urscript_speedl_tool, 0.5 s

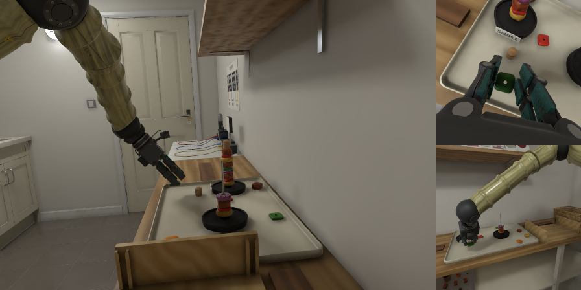R -157 258 904, 59 79 16, 25 0 -97, 35. Camera 343, -1 17 98, 100 5 0

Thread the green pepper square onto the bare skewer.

speedl(in_tool([0.113, 0.177, -0.056, -0.08, 0.00, 0.09]), a=5)
rq_move(180)
